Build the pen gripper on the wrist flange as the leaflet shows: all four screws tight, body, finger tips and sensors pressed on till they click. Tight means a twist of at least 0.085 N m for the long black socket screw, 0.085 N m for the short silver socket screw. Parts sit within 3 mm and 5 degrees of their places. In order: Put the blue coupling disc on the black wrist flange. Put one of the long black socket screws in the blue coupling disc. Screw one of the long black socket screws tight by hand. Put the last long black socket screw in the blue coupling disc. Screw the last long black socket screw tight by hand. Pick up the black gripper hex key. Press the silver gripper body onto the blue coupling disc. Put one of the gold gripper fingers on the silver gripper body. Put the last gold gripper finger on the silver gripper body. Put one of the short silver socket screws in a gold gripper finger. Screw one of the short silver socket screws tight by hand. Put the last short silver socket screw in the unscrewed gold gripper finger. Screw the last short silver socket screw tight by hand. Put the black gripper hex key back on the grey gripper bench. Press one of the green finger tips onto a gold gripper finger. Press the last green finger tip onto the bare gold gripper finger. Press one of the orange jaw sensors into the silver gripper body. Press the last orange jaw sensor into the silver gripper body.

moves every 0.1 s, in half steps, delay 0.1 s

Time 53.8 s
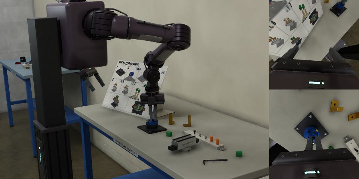C514 R512650711500600500597500475009e538547650 L442625793553582478463500407110e401493797

R498500498500608500500
R498500498502608500500e495524489
R498500498502606500500
R498500498500608500500e494516495
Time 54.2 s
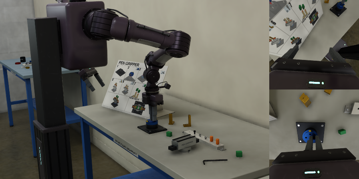C514 R512650711500600500547500412009e537553647 L442625793553582478463500407110e401493797

R498500498500608500500e498504502
R498500498500608500500e500500504
R498500498500608500500e500500502
R498500498500608500500e500500502
